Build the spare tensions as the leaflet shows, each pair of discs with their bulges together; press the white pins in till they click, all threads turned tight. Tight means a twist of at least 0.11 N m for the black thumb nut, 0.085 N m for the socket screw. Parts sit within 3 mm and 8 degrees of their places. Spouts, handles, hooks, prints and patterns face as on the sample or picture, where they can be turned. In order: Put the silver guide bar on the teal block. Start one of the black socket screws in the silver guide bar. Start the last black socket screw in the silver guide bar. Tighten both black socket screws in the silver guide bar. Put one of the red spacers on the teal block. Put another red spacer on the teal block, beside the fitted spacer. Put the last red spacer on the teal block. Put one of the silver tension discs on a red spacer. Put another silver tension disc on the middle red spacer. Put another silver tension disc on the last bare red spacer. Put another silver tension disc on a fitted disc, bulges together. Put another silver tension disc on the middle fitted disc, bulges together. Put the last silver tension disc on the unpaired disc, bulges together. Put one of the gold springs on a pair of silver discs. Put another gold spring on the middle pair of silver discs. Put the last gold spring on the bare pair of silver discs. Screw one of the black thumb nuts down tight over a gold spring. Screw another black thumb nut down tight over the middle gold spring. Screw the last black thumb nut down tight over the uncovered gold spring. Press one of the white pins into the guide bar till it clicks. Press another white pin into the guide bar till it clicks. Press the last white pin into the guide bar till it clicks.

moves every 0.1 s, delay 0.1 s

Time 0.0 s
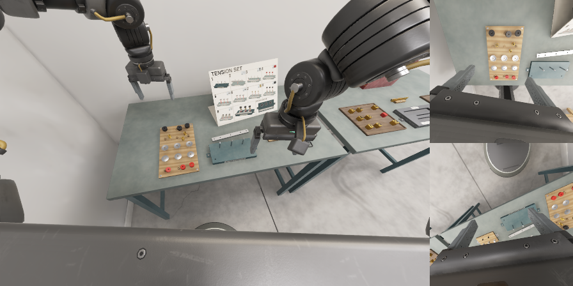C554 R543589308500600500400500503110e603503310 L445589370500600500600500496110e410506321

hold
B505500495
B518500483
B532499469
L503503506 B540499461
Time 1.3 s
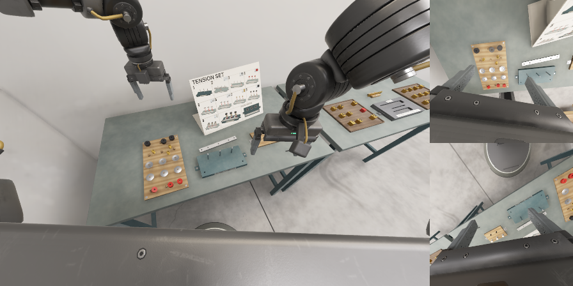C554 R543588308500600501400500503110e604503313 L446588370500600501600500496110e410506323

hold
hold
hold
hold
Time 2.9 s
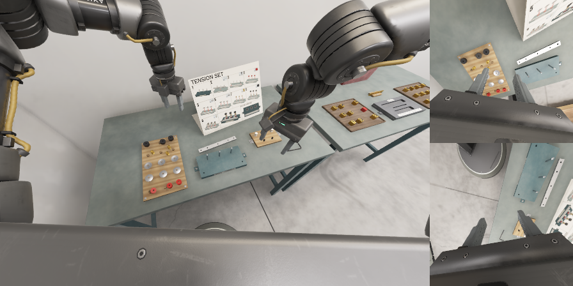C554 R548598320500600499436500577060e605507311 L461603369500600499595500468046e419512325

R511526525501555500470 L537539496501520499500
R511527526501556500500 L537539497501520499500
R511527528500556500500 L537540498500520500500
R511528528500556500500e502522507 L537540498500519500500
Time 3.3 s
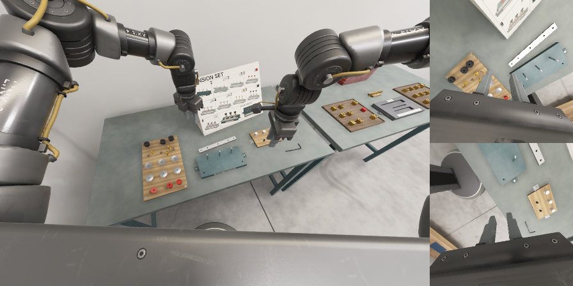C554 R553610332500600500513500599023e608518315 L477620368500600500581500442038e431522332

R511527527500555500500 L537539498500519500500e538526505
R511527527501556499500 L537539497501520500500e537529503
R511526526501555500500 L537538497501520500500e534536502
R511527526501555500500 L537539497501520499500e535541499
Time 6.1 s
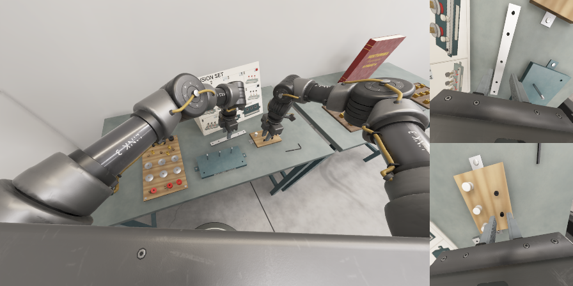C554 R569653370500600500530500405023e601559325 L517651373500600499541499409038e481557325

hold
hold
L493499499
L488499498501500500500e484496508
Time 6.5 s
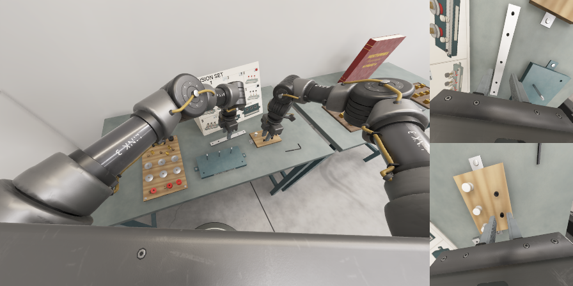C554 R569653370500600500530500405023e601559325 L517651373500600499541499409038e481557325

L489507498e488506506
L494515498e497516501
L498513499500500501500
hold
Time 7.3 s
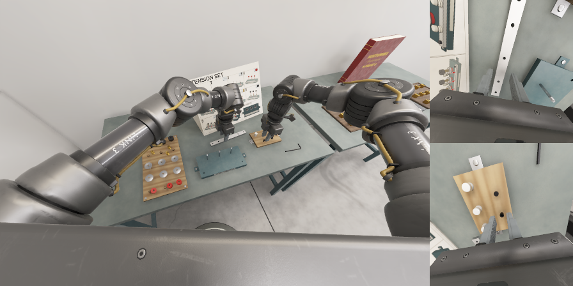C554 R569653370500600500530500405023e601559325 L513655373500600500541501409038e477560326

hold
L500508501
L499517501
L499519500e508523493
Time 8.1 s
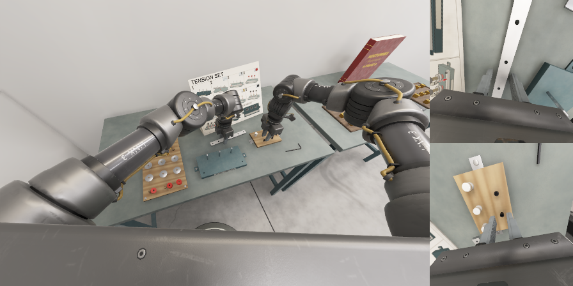C554 R569653370500600500530500405023e601559325 L513662373500600500542500409038e480568324

R500500500
L500502500500500500463
hold
hold
hold
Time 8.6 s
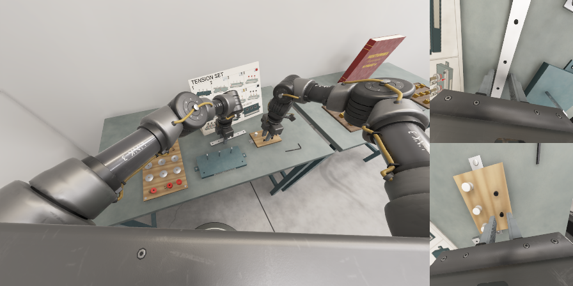C554 R569652370500600500530500405023e601559325 L513662373500600500542500409024e480568324

hold
hold
L499499502
L500487501
L500472500
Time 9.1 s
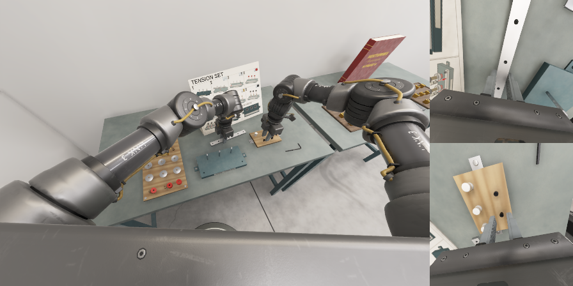C554 R569653370500600500530500405023e601559325 L513662373500600500542500409022e480568324

L498458493500501500500
L497453483499503500500
L494464468499504500500e461459517
Re500498500 L491482454499504499500e457473514
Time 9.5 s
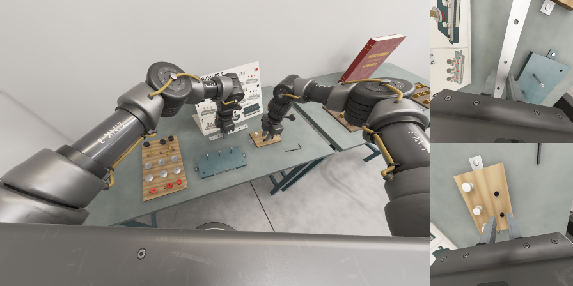C554 R569652370500600500530500405023e601559325 L512645369499600500540501408022e471553329

L489494446500504499500e459484511
L489499445500504500500e471493507
L489505443499504500500e480500504
L490507444499503500500
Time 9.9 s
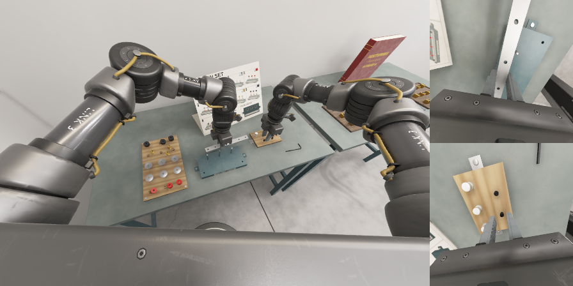C554 R569653370500600500530500405023e601559325 L508643347500600501534501406022e456546334

L491517453499503500500
L493524465499503500500
L496524480
L499518492
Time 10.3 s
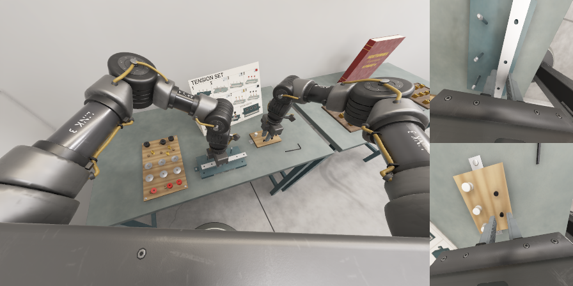C554 R569653370500600500530500405023e601559325 L504651329500600500530500405022e452551335

L500513499
L500510499
L500505499
hold
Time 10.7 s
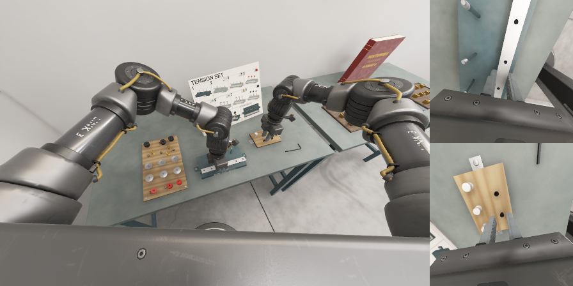C554 R569653370500600500530500405023e601559325 L504656328500600500530500405022e452556335

hold
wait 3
R499507499 L500500498500501499500
R498513498 L499501496501501497500
R498514498 L499503497501501497500
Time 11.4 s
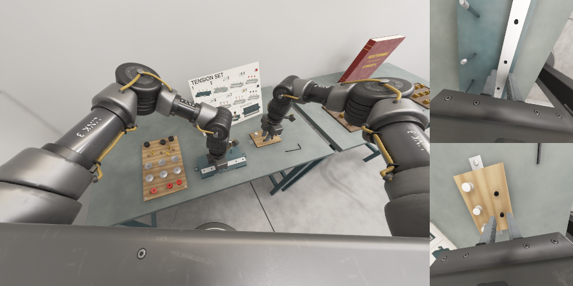C554 R569654370500600500530500405023e600560325 L504657328500600500530500405022e452556335

R499510500 L499504499500501498500
R500506500
hold
R500500499
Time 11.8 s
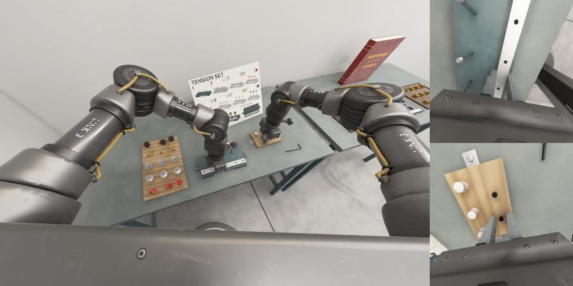C554 R568659369500600500530500405023e600563325 L504658327503600500529500404022e450558335

hold
hold
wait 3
L500500500501500499500
L500501500501500498500
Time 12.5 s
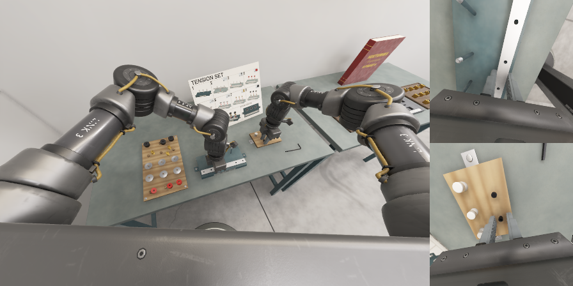C554 R568659369500600500530500405023e600563325 L504658327503600501529500404022e450558335

hold
hold
L500501500
hold
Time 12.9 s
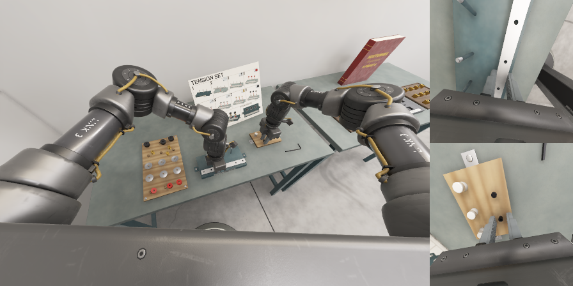C554 R568659369500600500530500405023e600563325 L504658327504600501529500404022e449558335

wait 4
L500501500
L500502500501499499500
hold
hold
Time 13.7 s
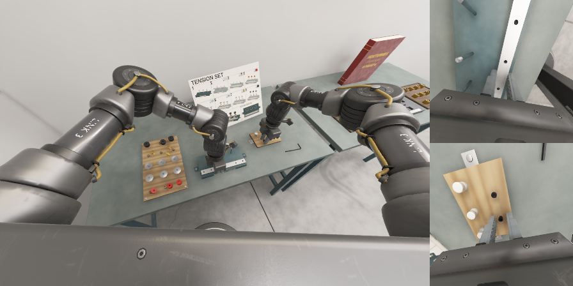C554 R568659369500600500530500405023e600563325 L504658327504600501529500404022e449558335

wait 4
L500500500500500500500
hold
hold
hold
R500500500500500500477 L500500500500500500512
hold
hold
hold
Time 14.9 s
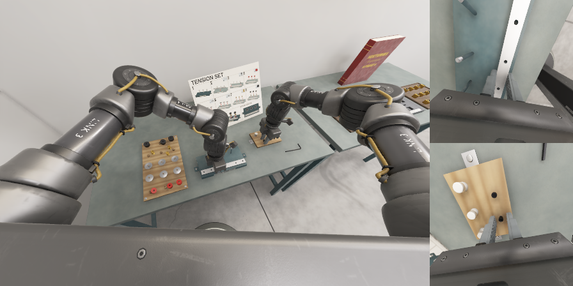C554 R568659369500600500530500405023e600563325 L504658327503600501529500404028e449558335

hold
hold
R499495499 L499496500500500499500
R498483497500499500500 L497486499
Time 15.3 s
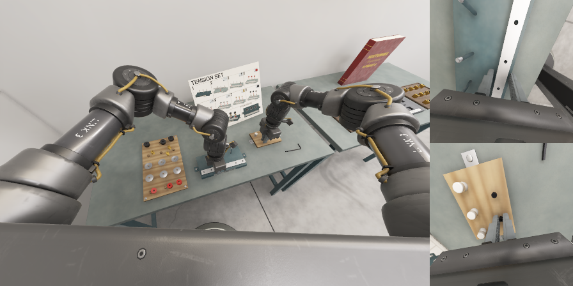C554 R568659369500600500530500405009e600563325 L504658327504600501529500404034e449558335

R493474491500498500500 L491476498
R484474477500496500500e509481499 L478472494
R477481465500494499500e507481498 L465474491
R472489458500493500500e504487500 L455483489500500501500
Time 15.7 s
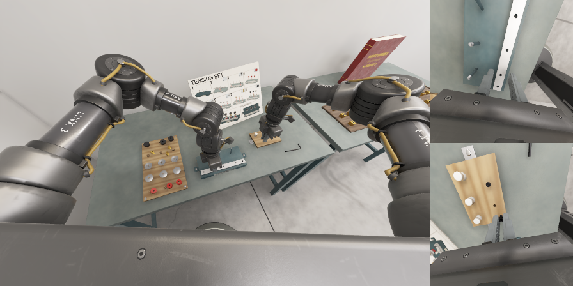C554 R564649363500600501534500406009e602557324 L497648326504600501529500404034e443552336

R469494457499494500500e499493500 L450492489
R468497457499494500500 L450497489
R466498460499493500500e485497506 L450498488499500501500
R462498465500493500500e475493510 L451498488
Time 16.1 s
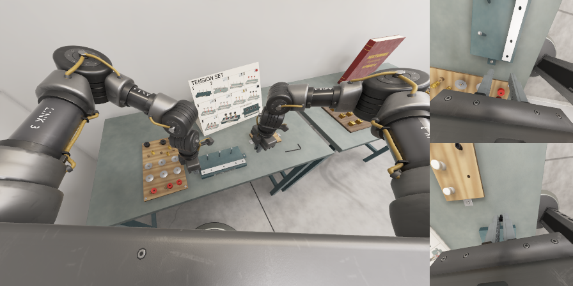C554 R551647345500600501543500410009e603554324 L477645321504600501529500404034e425547336

R458498470500494500500e466493512 L450497488500500502500
R453499476499494500500 L450497488
R450499481499493500500 L450497488
R449500484500493500500 L451498488499500501500e450497479
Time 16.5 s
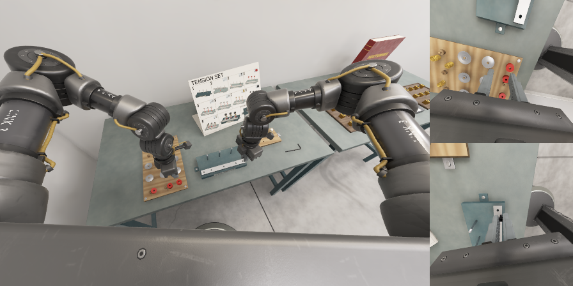C554 R533647334501600500551500414009e589551329 L456644316502600502529501404034e406546331

R449499487500494501500 L457501490e460497480
R450500487500494501500e449498503 L473509494e474507486
R449500487500493501500e445490500 L488514497e490514495
R450501487500493500500e445491498 L497510499
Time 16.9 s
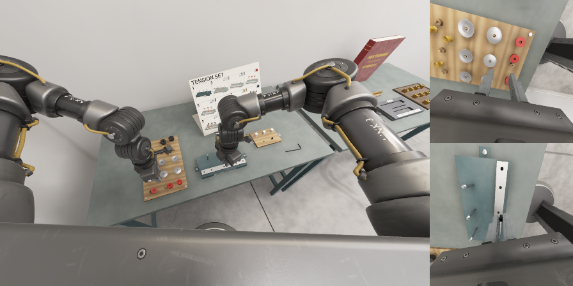C554 R511646328500600500559500419009e569552332 L441646313502600501529500404034e389546324

R452500487500494500500
R456501488500495500500
R465503490500496500500
R481506494
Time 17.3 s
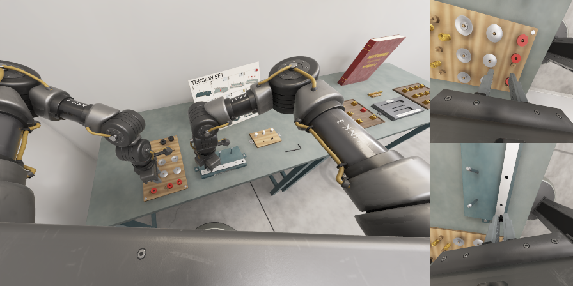C554 R491647323501600500566500425009e547551330 L441647313501600501529500404034e388548323

R493509498500499501500
R500509501
R501508501
hold
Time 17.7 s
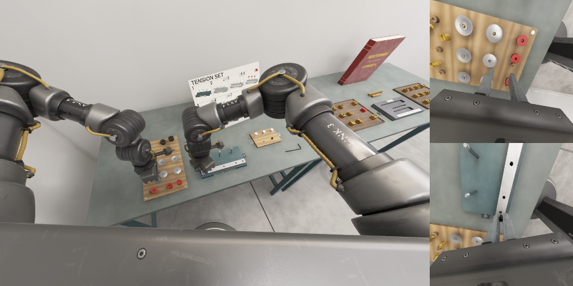C554 R488650322500600500567500426009e542554328 L441647312501600501529500404034e388548323

hold
hold
hold
hold
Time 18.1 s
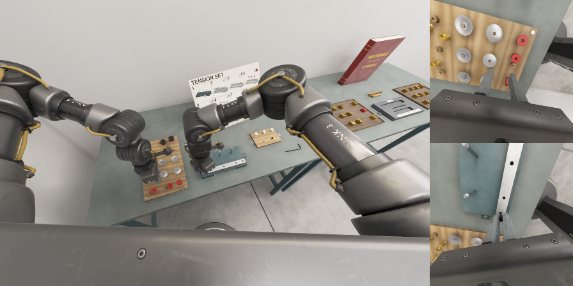C554 R488651322500600500567500426009e542554329 L441647313501600501529500404034e388548323

hold
hold
R501502501
R502504502
R502505501
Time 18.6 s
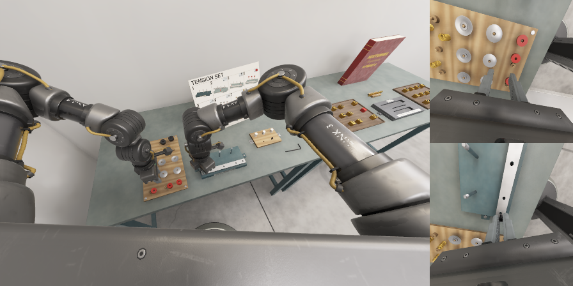C554 R488651322500600500567500426009e542555329 L441647313501600501529500404034e388548323

R501505500
R500506500
R500506500
R500508500
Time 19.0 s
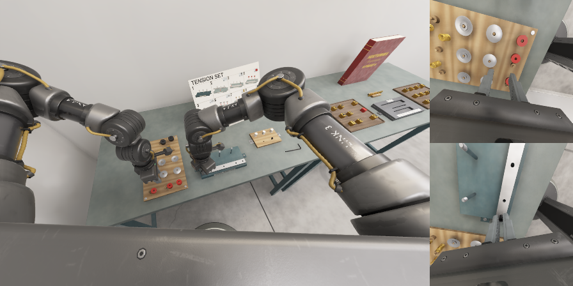C554 R489653322500600500567500426009e542556329 L441647313501600501529500404034e388548323

R500510500
R501510501
hold
hold
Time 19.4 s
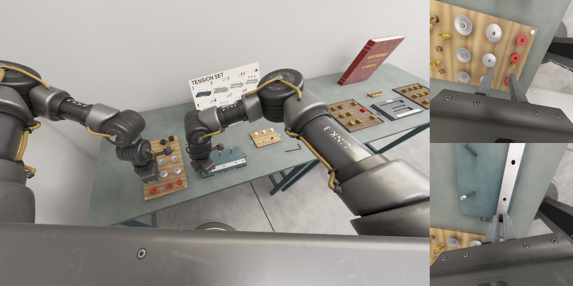C554 R488654323500600500567500426009e542557329 L441647313501600501529500404034e388549324

hold
R501502501498500502500
R500497500495500505500
R499496500493500508500
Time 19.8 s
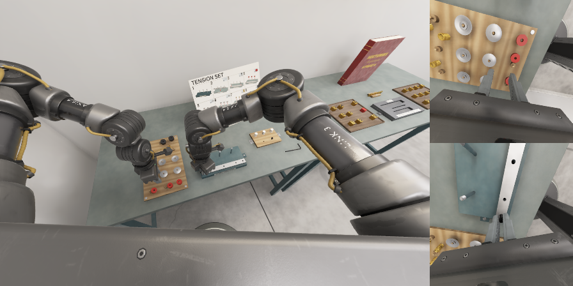C554 R488654323499600499567500426009e543557329 L441647313501600501529500404034e388548324

R500496500493500508500
R501498500495500505500
R500499500498500502500
hold
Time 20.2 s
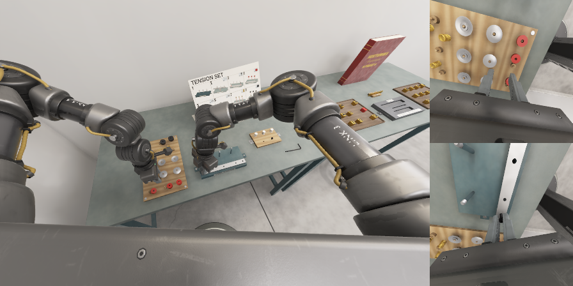C554 R488653322489599490567500426009e551559330 L441647313501600501529500404034e388548323

hold
hold
hold
hold
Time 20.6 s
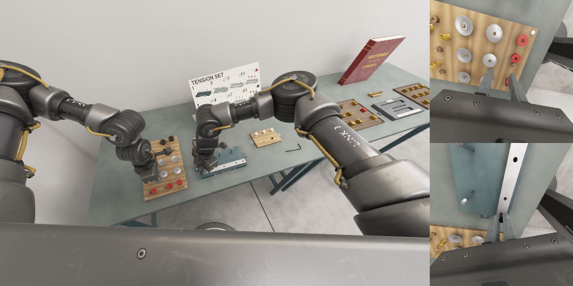C554 R488653322489599490567500426009e551559330 L441647313501600501529500404034e388548323

hold
R500501500498500505500
R501502500496500509500
R502502500496500507500
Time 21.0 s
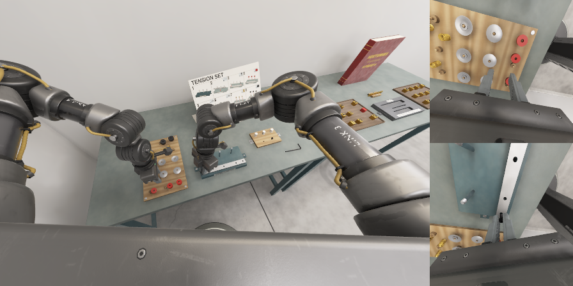C554 R488653322486598489567501426009e553559330 L441647313501600501529500404034e388548323

hold
hold
hold
hold
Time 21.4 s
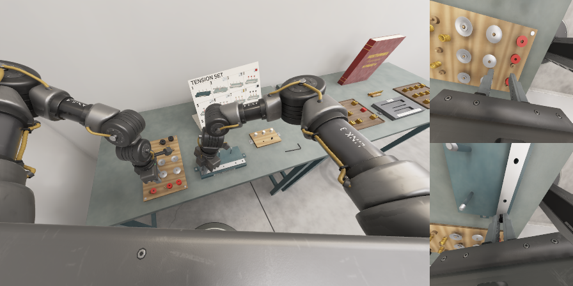C554 R488653322480597485567502426009e557562331 L441647312501600501529500404034e388548323

hold
hold
hold
hold
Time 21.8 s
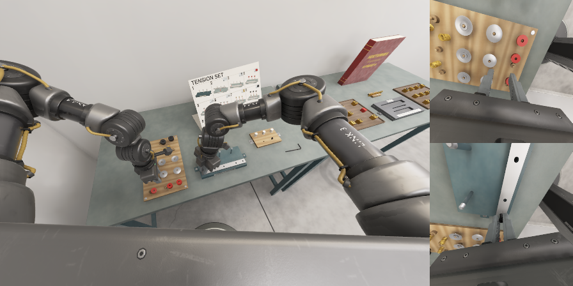C554 R488653322480597485567502426009e558562331 L441647313501600501529500404034e388548323

hold
R500501500
R501502500
R501503500
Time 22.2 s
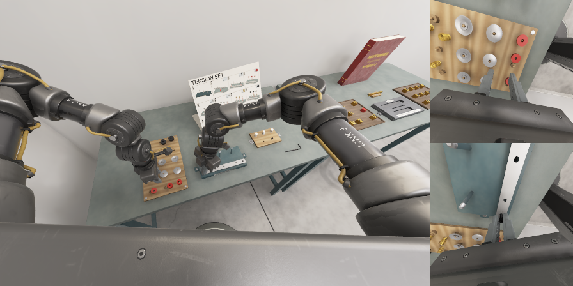C554 R488654322481597485567502426009e558562331 L441647313501600501529500404034e388548323

R500504500
hold
R500502500
hold
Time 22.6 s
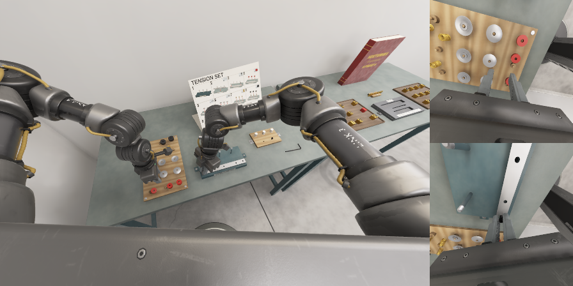C554 R488655322480597485567502426009e557563331 L441647313501600501529500404034e388548323

R500500500
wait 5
R500500500500500500510
R501499500500500500509
hold
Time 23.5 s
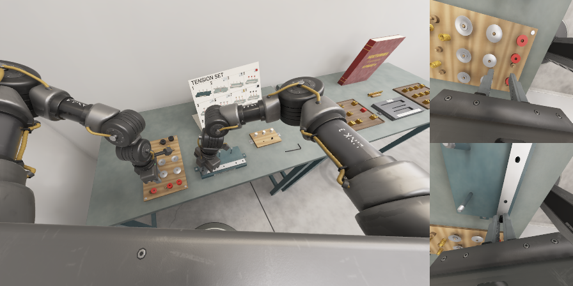C554 R488655322481597485567502426009e557563331 L441647313501600501529500404034e388548323

hold
hold
R500500500504500496500
R501500500508500490500
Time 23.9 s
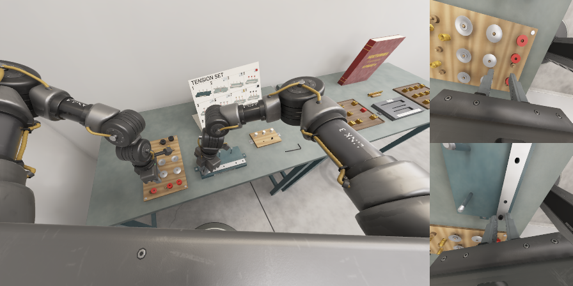C554 R488655322481597486567502426018e558562331 L441647313501600501529500404034e388548323

R500500500510499487500
R500500500510499487500
R500500500507500491500
hold
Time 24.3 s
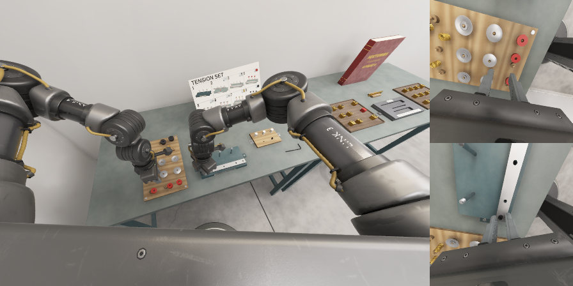C554 R489655322498600499568501427018e546559329 L441647313501600501529500404034e388548323

hold
hold
hold
hold
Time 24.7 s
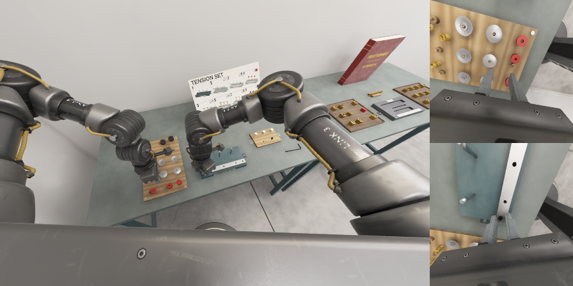C554 R488655322500600500568500426018e542558328 L441647312501600501529500404034e388548323

hold
hold
R501499500500480500500
R501499500500460500500
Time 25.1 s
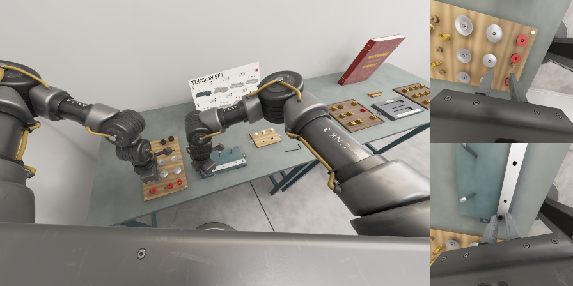C554 R489655322500600500570500428018e543558328 L441647313501600501529500404034e388548323

R500500500500452500500
R500500499500450500500e492484499
R500500500500450500500
R500499500500450500500e496492499
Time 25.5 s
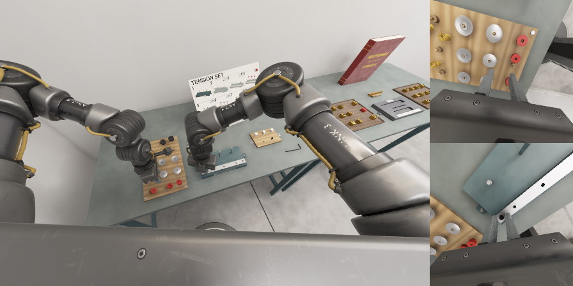C554 R489655322500600500600500490018e540553328 L441647313501600501529500404034e388548323

R500500500500451500500
R500500500500451500500e500501501
R500499500500451500500e500501500
R500500499500454500500
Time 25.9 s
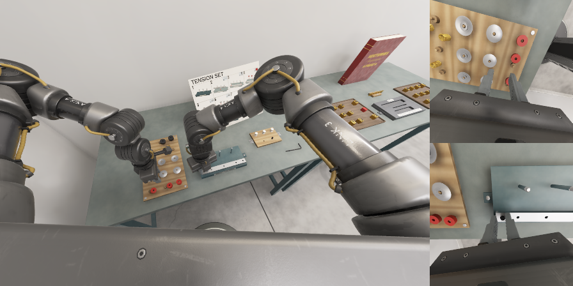C554 R489654323500600500582500558018e539550328 L441646313501600501529500404034e388548323

R500500500500470500500
hold
hold
hold
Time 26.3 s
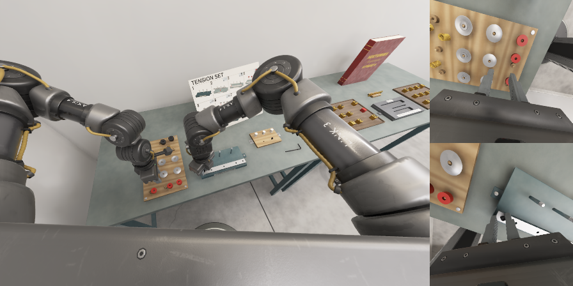C554 R489655323500600500556500583018e538549327 L441647313501600501529500404034e388548323

hold
hold
R500500500500500500482
hold
hold
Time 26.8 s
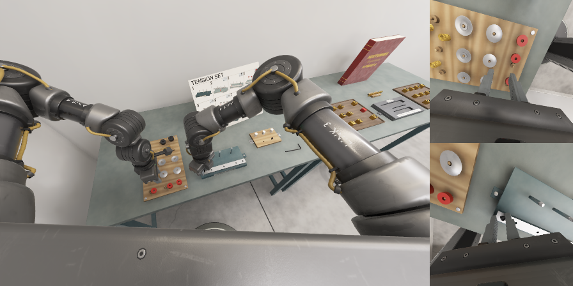C554 R489655323500600500557500582018e538549327 L441647313501600501529500404034e388548323

hold
hold
hold
hold
